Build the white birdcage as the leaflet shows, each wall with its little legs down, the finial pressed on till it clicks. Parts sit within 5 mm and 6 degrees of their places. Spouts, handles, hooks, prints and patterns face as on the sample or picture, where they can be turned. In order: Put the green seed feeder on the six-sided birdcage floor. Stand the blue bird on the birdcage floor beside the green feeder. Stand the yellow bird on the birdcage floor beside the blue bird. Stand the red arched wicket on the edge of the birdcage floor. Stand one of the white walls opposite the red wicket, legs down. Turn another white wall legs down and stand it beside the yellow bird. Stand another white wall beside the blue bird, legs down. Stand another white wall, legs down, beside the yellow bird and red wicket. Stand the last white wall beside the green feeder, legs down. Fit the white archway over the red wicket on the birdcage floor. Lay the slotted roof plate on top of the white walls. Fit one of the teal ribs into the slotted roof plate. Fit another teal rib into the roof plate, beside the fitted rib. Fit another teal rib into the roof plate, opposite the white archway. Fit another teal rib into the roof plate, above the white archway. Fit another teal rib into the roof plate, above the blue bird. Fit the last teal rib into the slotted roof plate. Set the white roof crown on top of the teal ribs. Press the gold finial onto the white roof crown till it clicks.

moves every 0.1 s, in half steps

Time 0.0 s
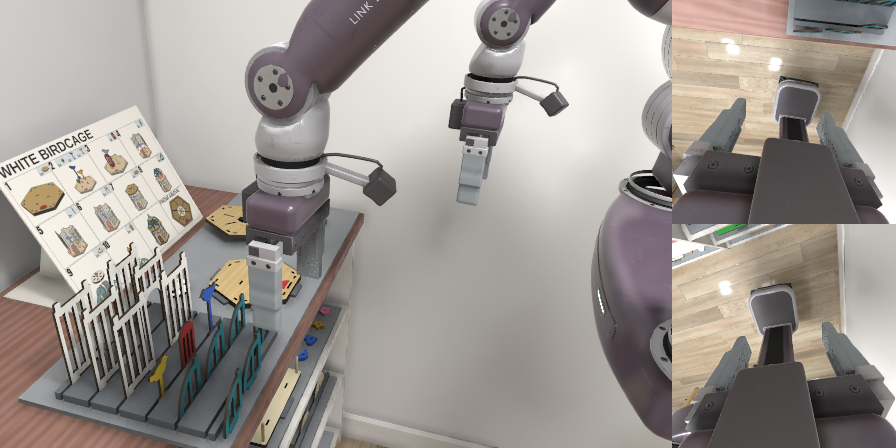C528 R555580435501600500536500593094e602472427 L491586372499600500537500593094e541485353

R502498499 L502498499
R502492499 L502492499
R502480499e500482500 L502480499e500482500
R504468499e496466501 L502468499e498466501
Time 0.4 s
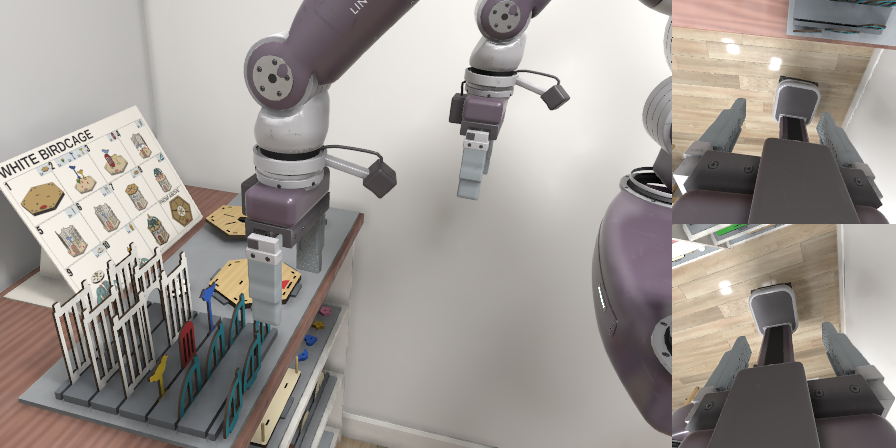C528 R555577435501600500536500593094e602470427 L491583372499600500537500593094e542483353

R504466499e494464502 L502466499e496464501
R502478499e496478501 L504478499e498478501
L502490499
hold
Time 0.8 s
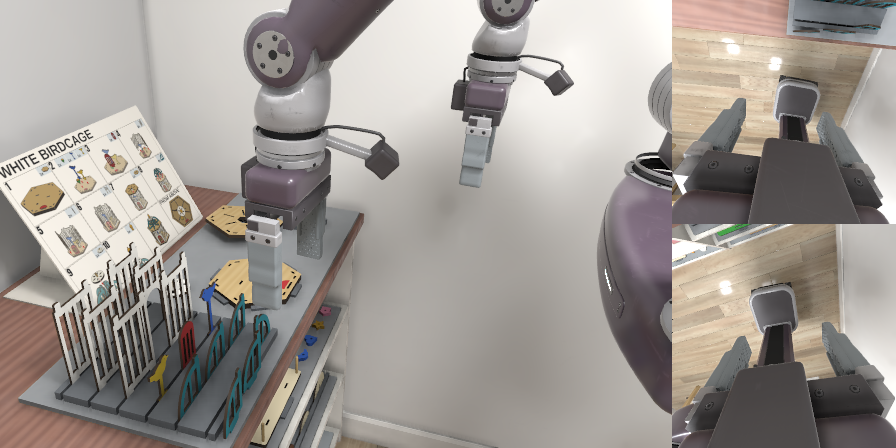C528 R555574435501600500536500593094e601465427 L491580372499600500537500593094e541478353

hold
hold
hold
B504497501
B511492502
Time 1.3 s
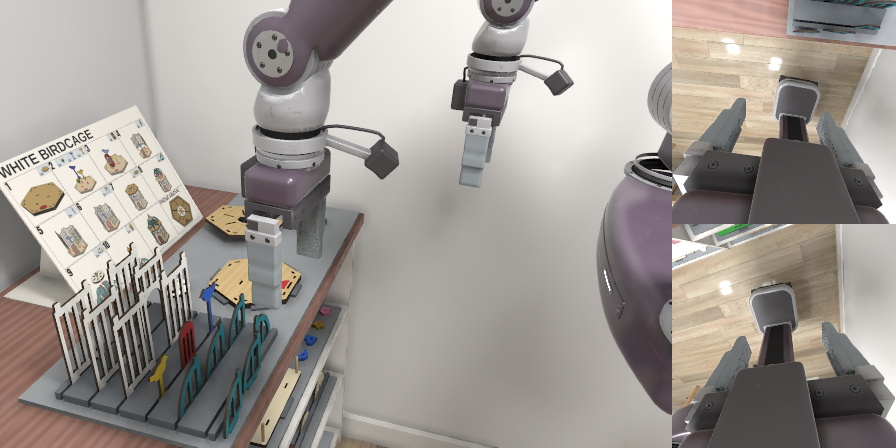C528 R555573435501600500536500593094e601465427 L491579372499600500537500593094e541478353

B519486503
B527480505
B534474506
B540470507
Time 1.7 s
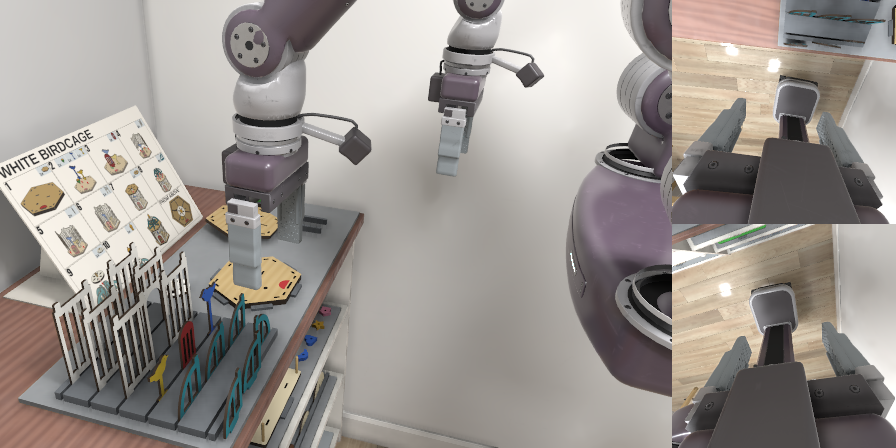C528 R547573446501600500535500594094e593465439 L484579382499600500535500594094e534478364

R499500504 L499500504 B546467508
B550464509
B552461509
B553460510
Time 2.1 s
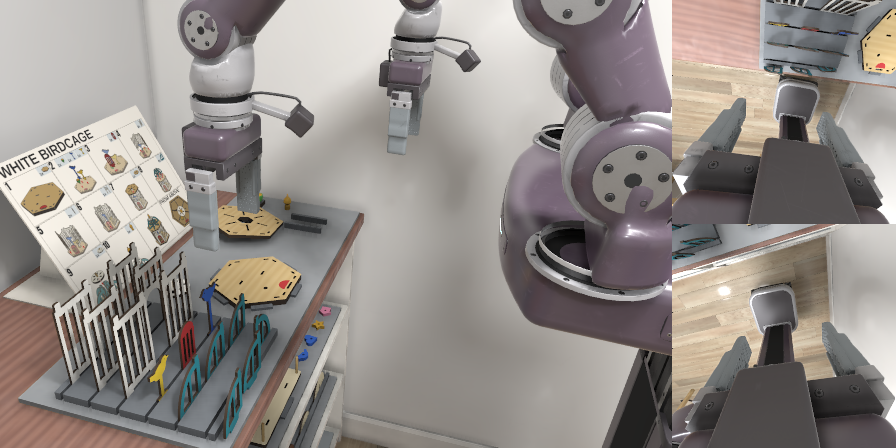C528 R530573466501600500532500595094e577465461 L469580401499600500533500594094e520478385

B553461510
B552462509
B550463509
B546466508
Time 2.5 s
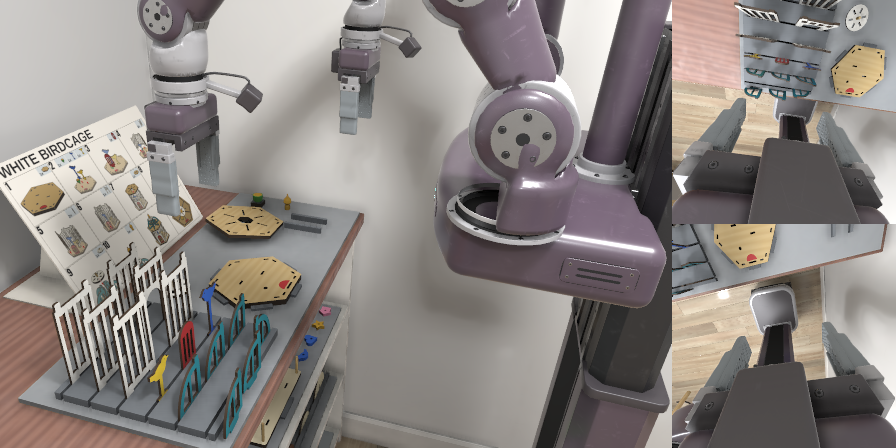C528 R512574489501600500529500596094e559465484 L453580422499600500530500595094e504478406

B541470507
B535474506
B528479505
B521485504
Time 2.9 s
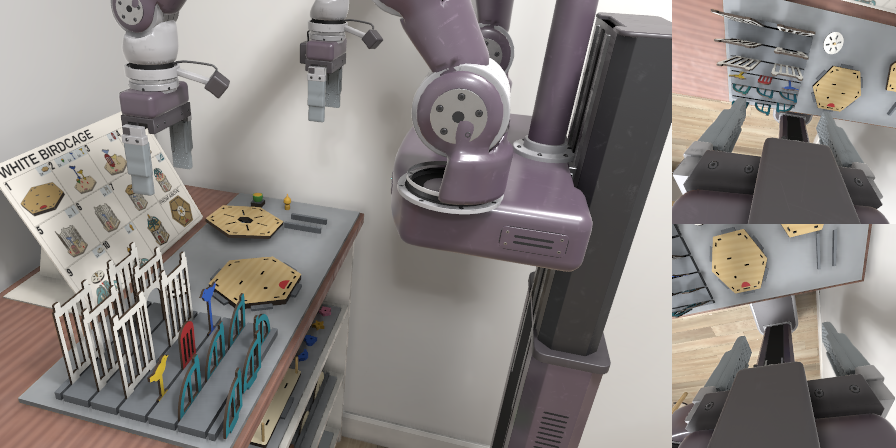C528 R499574504501600500528500596094e547465499 L441580435500600500528500596094e493478420

B513491503
hold
hold
hold
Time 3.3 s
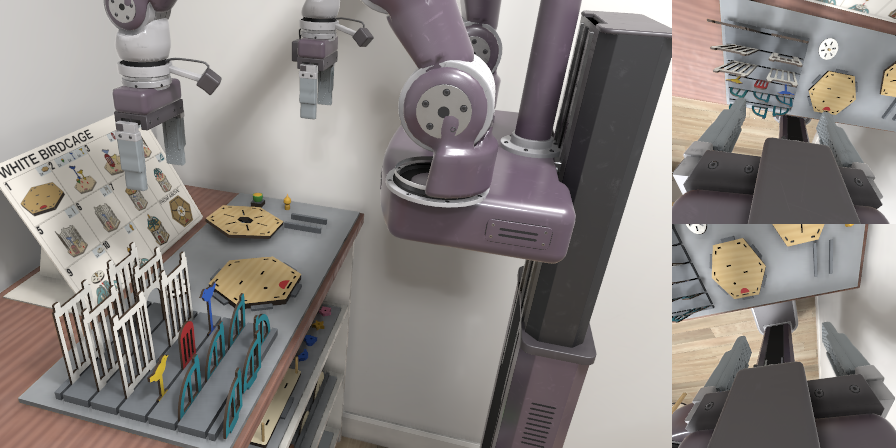C528 R496573506501600500527500596094e544465502 L439579437499600500528500596094e491478423

hold
hold
hold
hold
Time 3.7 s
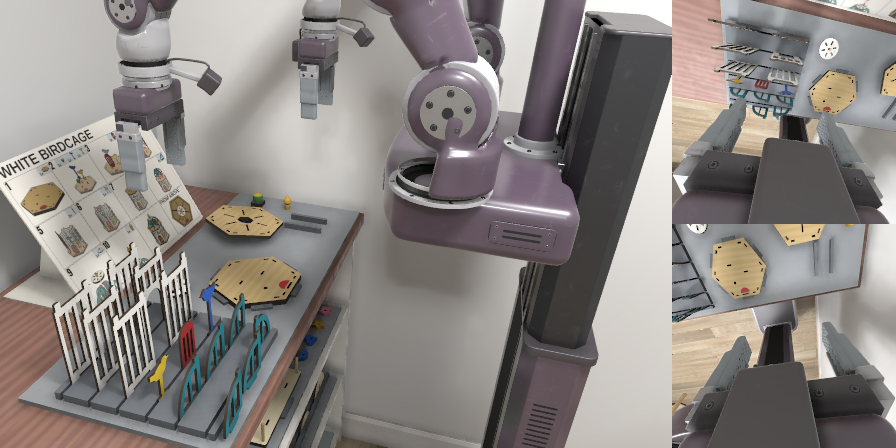C528 R496574506501600500527500596094e544465502 L439580437499600500528500596094e490478423

hold
hold
hold
R502486499 L502488499
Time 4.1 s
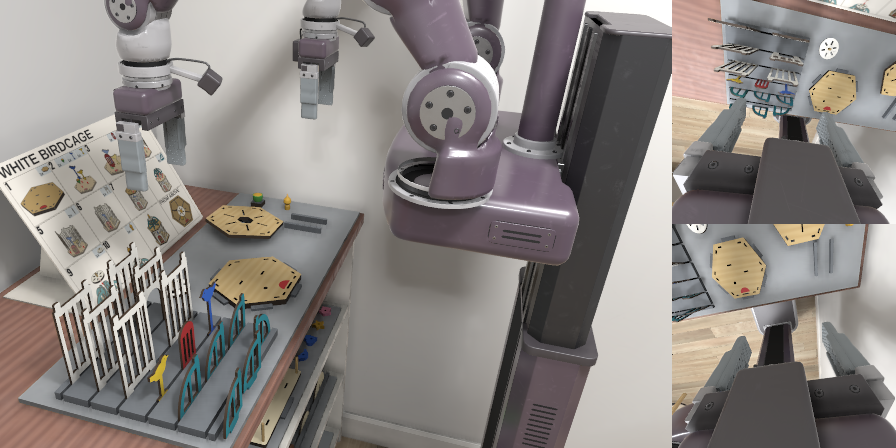C528 R497573505501600500527500596094e544465502 L439579437499600500528500596094e490478423

R499478504500502500495 L502482501500504500489
R488500524500508500500 L510492499500526500500
R475530546500516500495 L520508499500552500485
R467554561500522500500 L523530500501568498500
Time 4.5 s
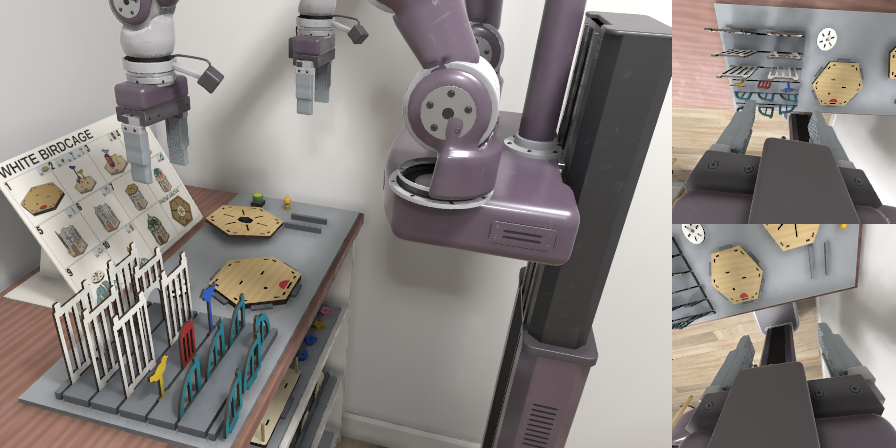C528 R494574511501600500533500594084e540466504 L441578437499600500547500589069e492477423

R463568568501524502494 L525546499501574498486
R461574569502524501500 L526552497500578500500
R463576568502524501494 L528550496500578500486
R465576568501524502500 L529550498501578498500
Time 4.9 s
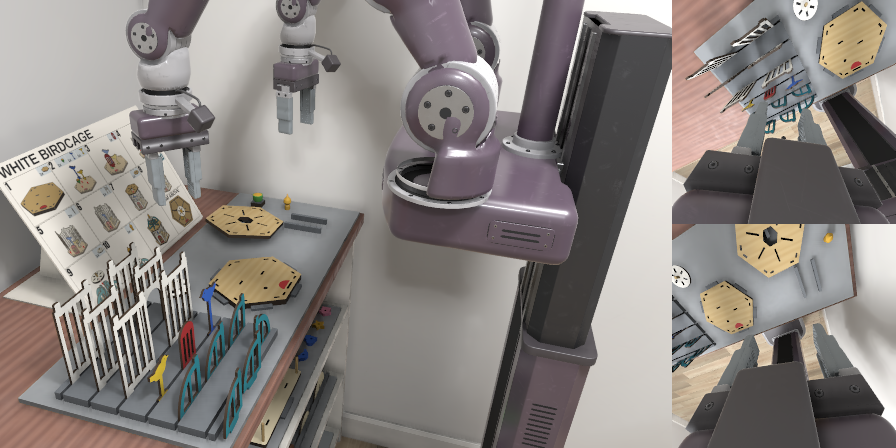C528 R485590525501600499550500587072e523476513 L446590437501600500588499548041e489480424

R465574568501524502495 L529552498501578498482
R463574570502524501500 L526560497502576499500
R463576568502526501494 L526570497500572500500
R463576568502526501500 L522576496500556500500
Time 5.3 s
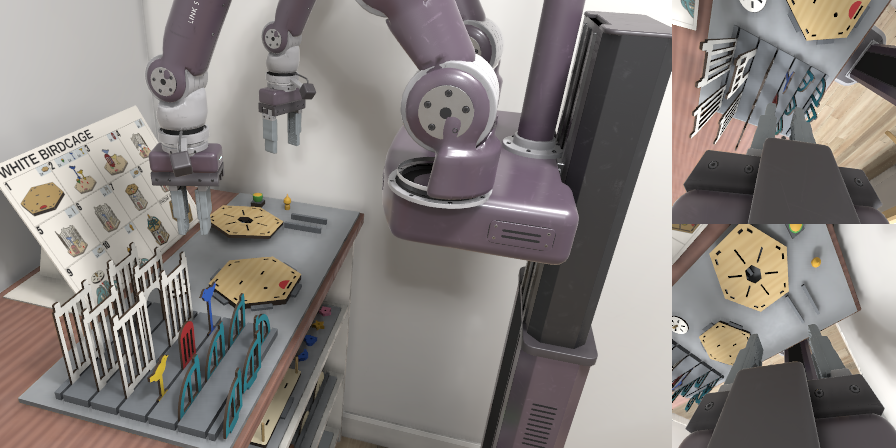C528 R476607540501600499565500576061e510490525 L451604436502600500600498492023e484487426

R463574568502524501494 L516576498500538500500
R463574568502524501500 L510572497500522500500
R463574568503524503495 L506566498501510502497
R463574568503524503500 L504548499
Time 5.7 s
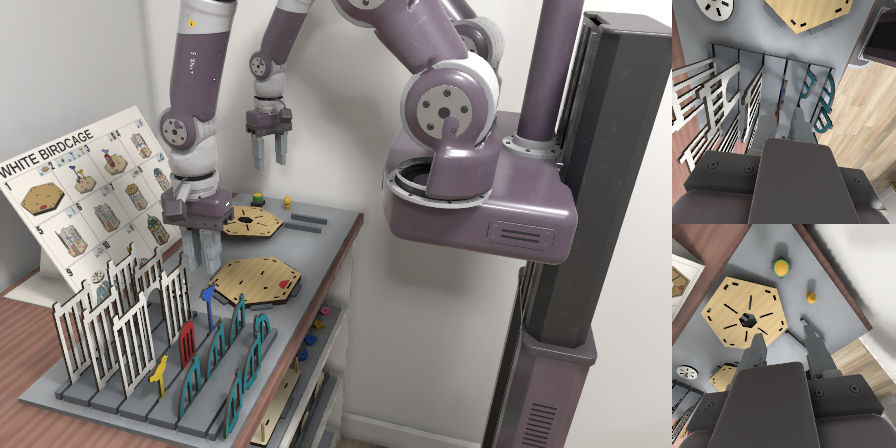C528 R468623555501600499578500563050e502508536 L453620436502600499596497473020e476498429

R464574566501524502496 L502528499
R468572557501522502500 L503512497
R475566544502516501500
R488552524503508503500
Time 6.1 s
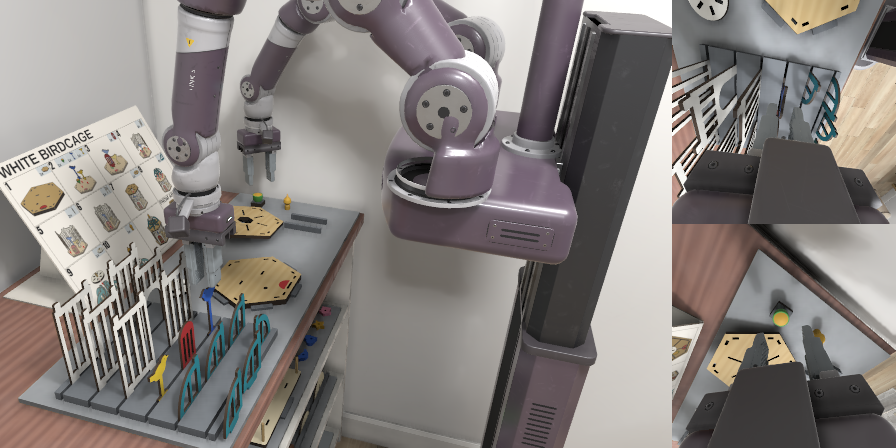C528 R461639568501600498587500550046e498529544 L454624436502600499596498473020e474501430

R496534507503504503500
R500516500
hold
hold
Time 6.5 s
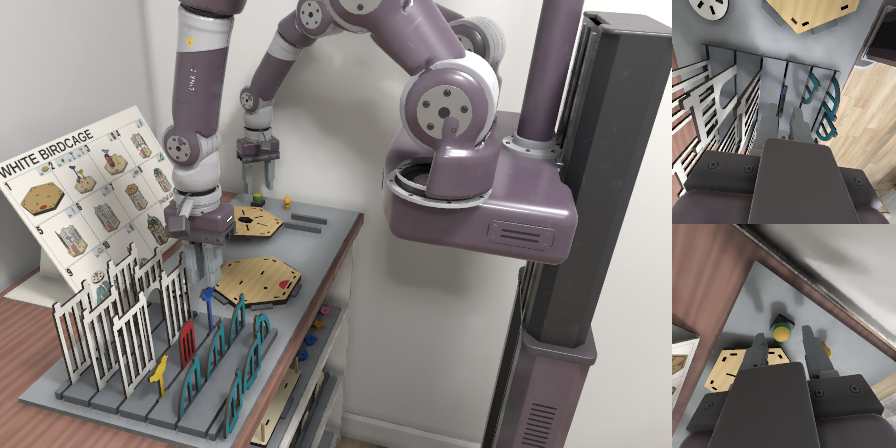C528 R460644569500600500588500548046e498533544 L454624436502600499596498473020e474501430

hold
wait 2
R503496497
L501496498
R501496498
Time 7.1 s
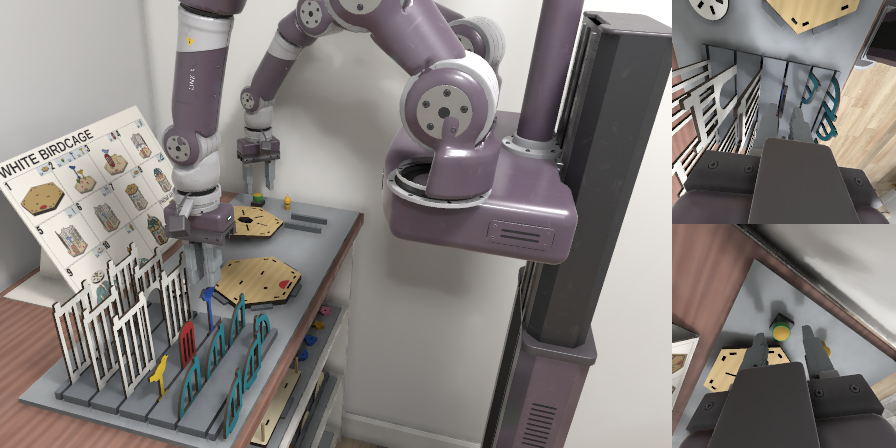C528 R460644569500600500588500548046e498533544 L453624436502600499596498473020e475501430

hold
hold
R499502498
R499510498499500498500
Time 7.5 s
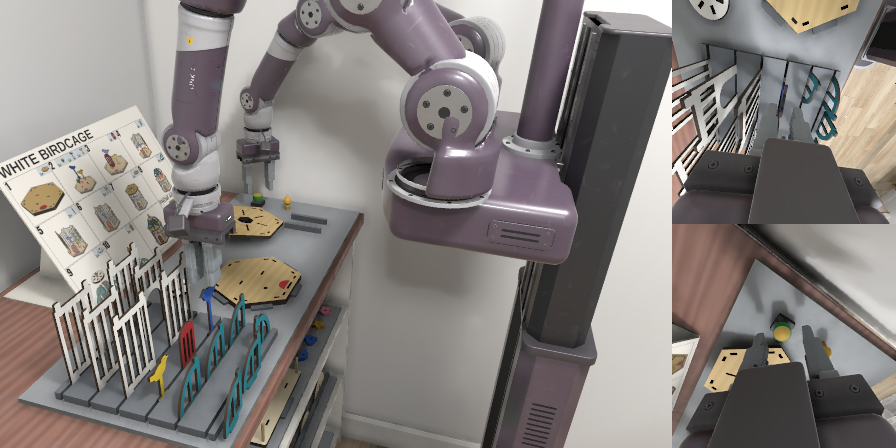C528 R460645569500600500588500548046e498533544 L453624436502600499596498473020e475501430

R499518496
R499524496
R499520498
R502514499
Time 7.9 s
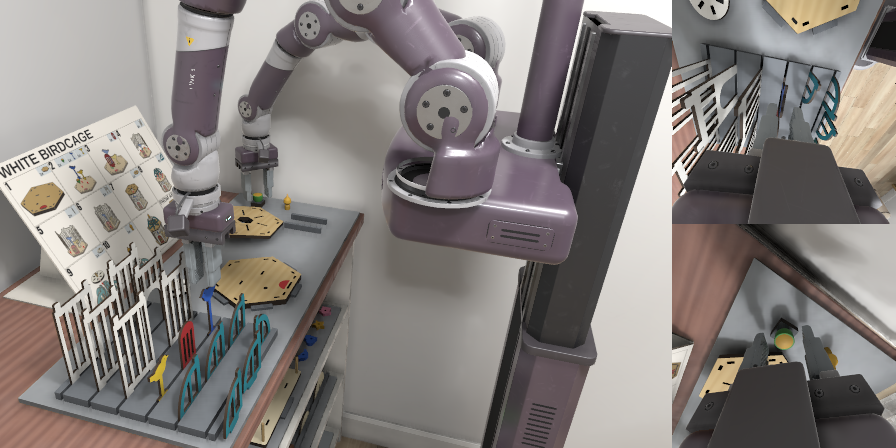C528 R459649569501600499588499548046e497539544 L453624436502600499596498473020e475501430

R502506499
hold
R501498498
R501498498500498500460
R501498498500498500460
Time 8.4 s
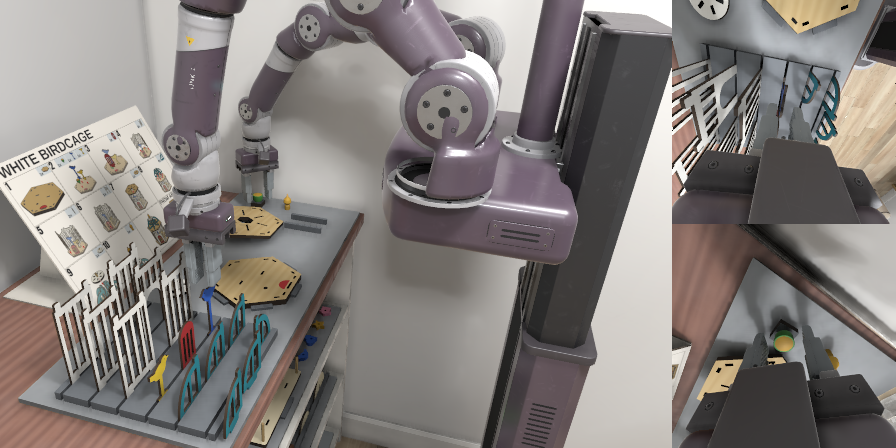C528 R459650569501600499587500549044e497540544 L453624436502600499596498473020e475501430

R502496499500500500460
R502496499500500500490
R502498499500500500490
R501498498500500500490
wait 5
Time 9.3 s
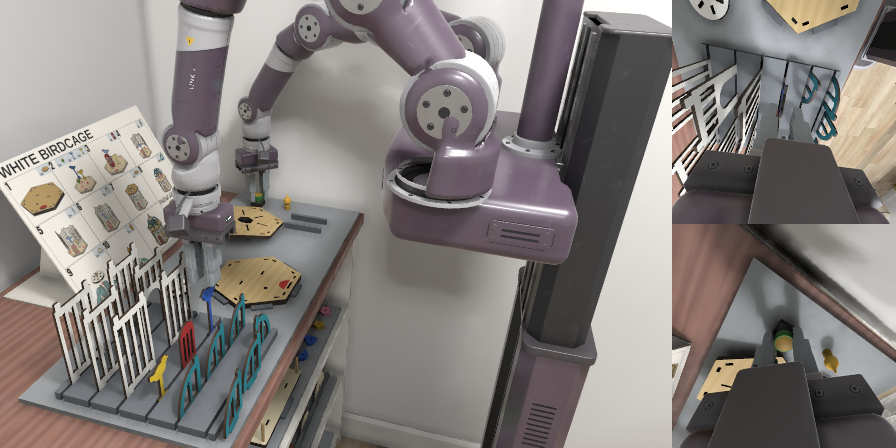C528 R459650569501600499587499549024e497540544 L453624436502600499596498473020e475501430

R502486499
R503472495
R507462473500494500500
R510460447500488500500
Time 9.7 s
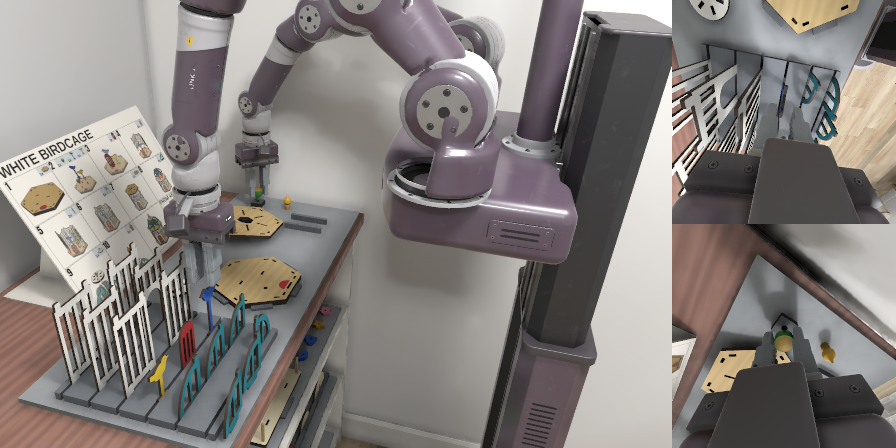C528 R460645566501600499586500551024e497534543 L453624436502600499596498473020e475501430

R513470420500482500500
R518484400500478500500
R520492391500476500500
R519496389499476498500
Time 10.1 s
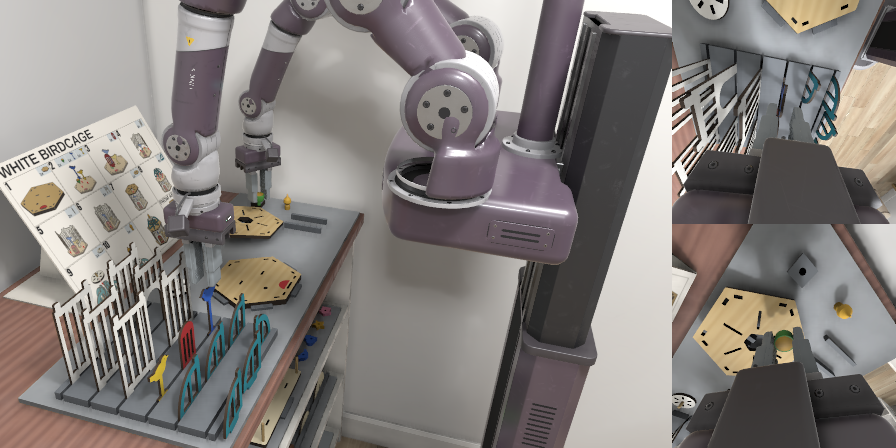C528 R463641547500600501577500563024e495523532 L453624436502600499596498473020e475501430

R519496389498474499500
R520494391498474501500
R520494391498476501500
R519494389498476501500
